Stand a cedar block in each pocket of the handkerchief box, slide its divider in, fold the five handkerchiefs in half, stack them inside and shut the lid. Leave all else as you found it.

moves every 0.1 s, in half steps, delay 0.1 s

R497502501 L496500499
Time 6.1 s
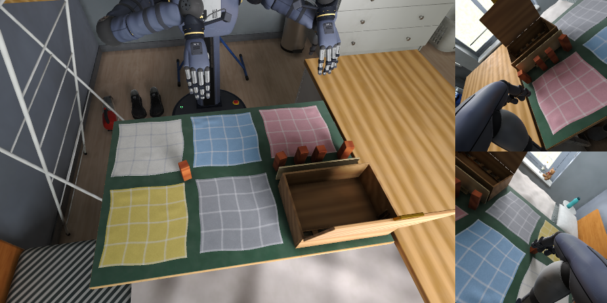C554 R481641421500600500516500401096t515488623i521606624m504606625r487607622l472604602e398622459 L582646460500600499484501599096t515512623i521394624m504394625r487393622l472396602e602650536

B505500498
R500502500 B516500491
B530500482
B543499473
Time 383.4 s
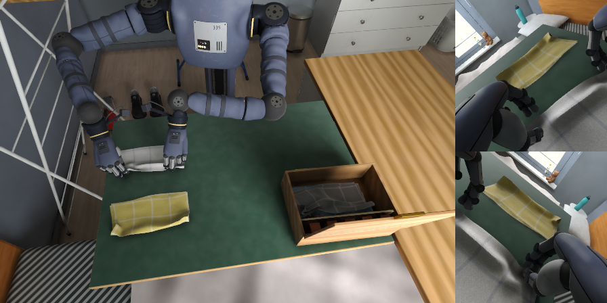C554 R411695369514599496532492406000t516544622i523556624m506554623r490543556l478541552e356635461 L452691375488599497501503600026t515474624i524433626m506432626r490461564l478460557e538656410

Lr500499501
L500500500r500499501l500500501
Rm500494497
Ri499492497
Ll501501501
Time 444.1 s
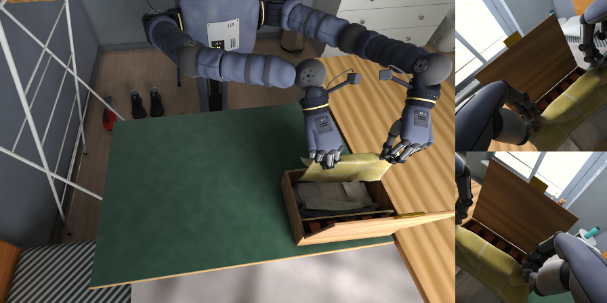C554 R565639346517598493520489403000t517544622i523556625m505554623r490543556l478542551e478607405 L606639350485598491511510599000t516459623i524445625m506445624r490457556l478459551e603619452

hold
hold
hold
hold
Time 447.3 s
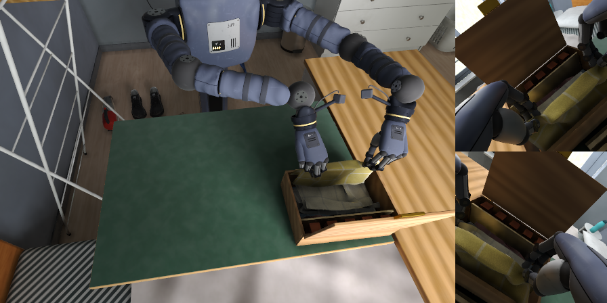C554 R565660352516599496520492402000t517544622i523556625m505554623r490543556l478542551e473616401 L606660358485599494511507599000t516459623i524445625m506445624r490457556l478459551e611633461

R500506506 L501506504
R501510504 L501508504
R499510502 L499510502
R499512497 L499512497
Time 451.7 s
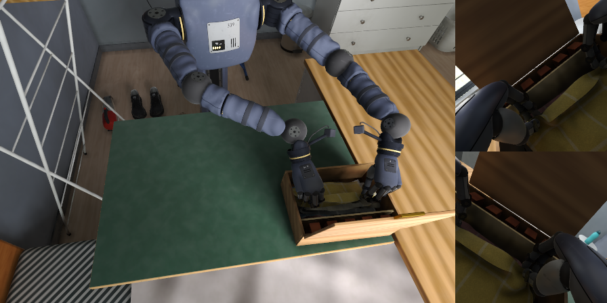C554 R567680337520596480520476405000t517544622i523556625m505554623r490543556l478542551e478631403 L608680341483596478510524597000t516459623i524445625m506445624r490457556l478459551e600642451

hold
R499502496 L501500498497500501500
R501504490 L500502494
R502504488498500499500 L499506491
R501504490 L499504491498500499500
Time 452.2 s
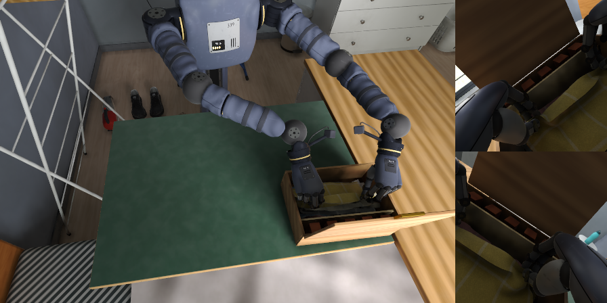C554 R567681336520596480520476405000t517544622i523556625m505554623r490543556l478542551e479631403 L608681341483596477510525596000t516459623i524445625m506445624r490457556l478459551e599642451

R500502494497500501500 L502502494
hold
hold
hold
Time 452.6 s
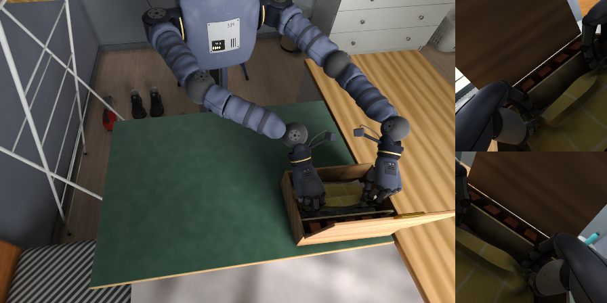C554 R567681334520596478520474406000t517544622i523556625m505554623r490543556l478542551e481632404 L608681339483596476510526596000t516459623i524445625m506445624r490457556l478459551e597642449

Rt501512495
Rt500507497i499496498m501498499r499500501l500499501 Lt501490496i499505498m500504498r500500501l500500501
R499500502t499496501i500503500m501505501r500499504l501498505 Lt500502500i500497500m500497500r500500504l501501503
Rt498487502i500508501m501510502r500498508 Lt499511501i500492500m500492501r500501506l501502507
Rt498485503i500508501m500510502r500499505l501498507 Lt499513501i500491500m500491501r500501505l500502505
R500500500t499488502
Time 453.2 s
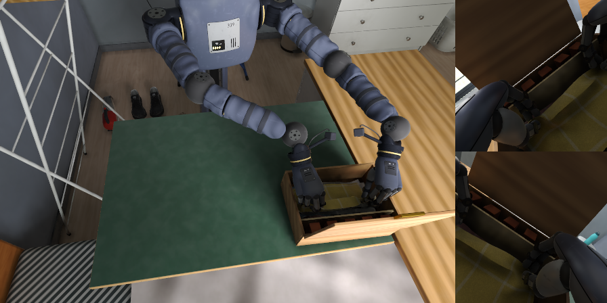C554 R567681334519596478520474406008t515537623i523561625m506560625r490541562l479540555e480632404 L608681339483596476510526596009t515464623i524441625m506440625r490458561l479460555e597642449

Rm500502500r500500502 Lt500504501r500500502l500500502
Rt500499500 L499500502r500500502
Rr500500502l500500501 Lr500500502
Rr500500502 Lm500501500l501500502
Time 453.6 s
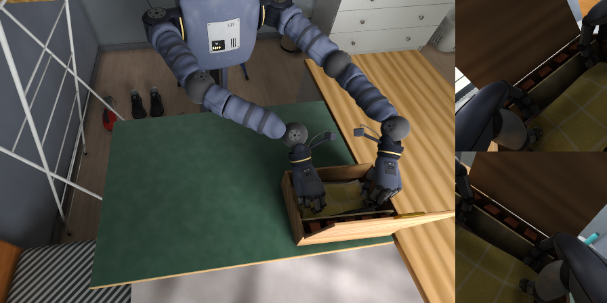C554 R567681334519596478520474406020t515529625i523564625m506564625r490541564l479539559e480632404 L608681340483596476510526596021t515471625i524436625m506435625r490458564l478461558e597642449

R499500502 Lr500501501
Rr500499501 L499500502r500501501
R499500502 L499498504
Lr500501501
R499498504t500498500i500501500m500502500 Lt500502500i500499501m500498500
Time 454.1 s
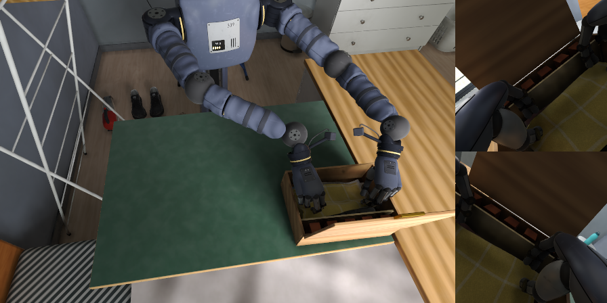C554 R567681334519596478520474406020t515529625i523564625m506564625r490540566l479539560e480632404 L608681340483596476510526596020t515471625i524436625m506436625r490459565l479461560e598642450

R499488502 L499490502
R499476502 L499476502i500499500
R499464502503500499500 L499464502502500501500
R499456502504500499500t500497500i500503500m500503500 L499456502t500502500i500497500m500498500
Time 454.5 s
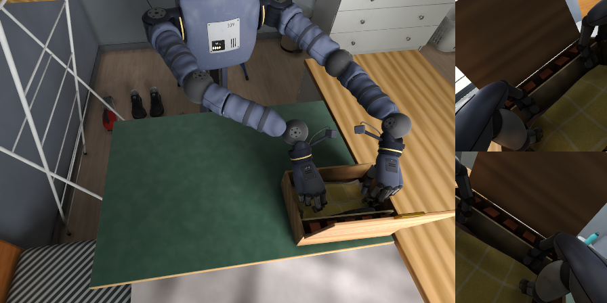C554 R567678335520596478520474406023t515528625i524565625m506566625r490540566l479539560e480630403 L608678340483596476510525596023t515472625i524435625m506434625r490460566l479461560e599642450

R499458504504500501500i500504500 L499456504503502499500t500503500i500496500m500497500
R498462506504500501500 L500462506504500499500m500497500
R498466512504500501500 L499466510506500500500
R495464513506500500500 L497468514506500500500
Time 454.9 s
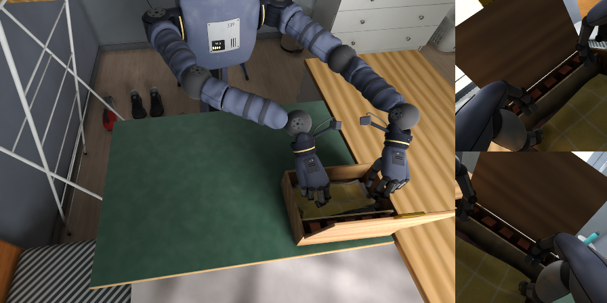C554 R567670336519596481520477405029t514525625i524569625m506569625r490540566l479539560e479626403 L608670341483596479510523597029t515475625i524431625m506431625r490460566l479461560e600637450

R496468518506500500500 L498468516505500498500
R496470518506500502500 L500470517505500498500
R498476516504500501500 L499474515504500499500
R496482511504500501500 L500480511504500501500
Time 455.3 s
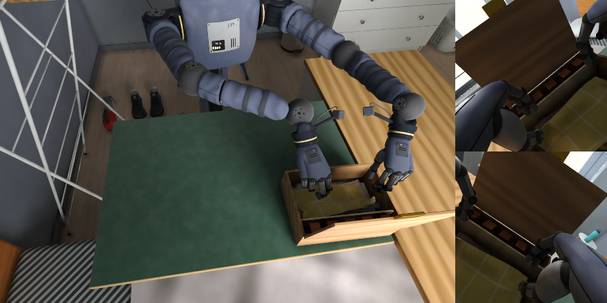C554 R566663340518597485521481404029t514525625i524569625m506569625r490540566l479539560e477621402 L607663345484597483510519598030t515475625i524431625m506431625r490460566l479461560e603634452

R498490506 L500490506
hold
R500500500
hold
R497498501 L498498499e502494501
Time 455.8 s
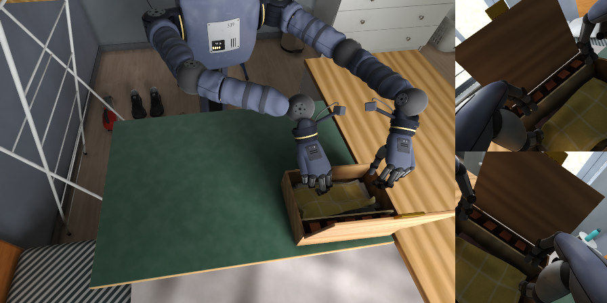C554 R566661341518597486521483404029t514525625i524569625m506569625r490540566l479539560e476620402 L608661346483597484510518598030t515475625i524431625m506431625r490460566l479461560e604633453

R485496507 L500490500499498497500e506492506
R467492516500498500500 L506480502497496497500e509494510
R452490523499496502500 L508472503494494498500e512494513
R441488528 L510468501492492497500e514492514
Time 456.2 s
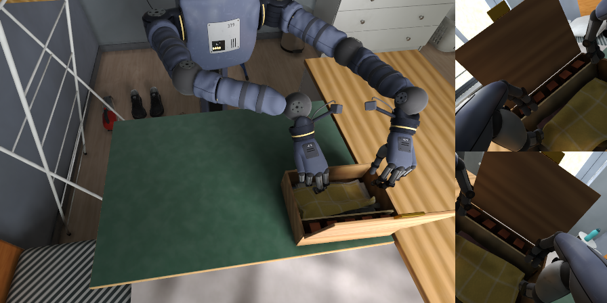C554 R563661342518597486521482404030t514525625i524569625m506569625r490540566l479539560e471619399 L608660346485597483509518598030t515475625i524431625m506431625r490460566l479461560e605632454

R436484532499496502500 L512466502491490497500e518490515
R430484535501496503500 L512464502491490497500
R427484538501494503500 L512460502491490497500
R423484538501494503500 L512458502491488497500
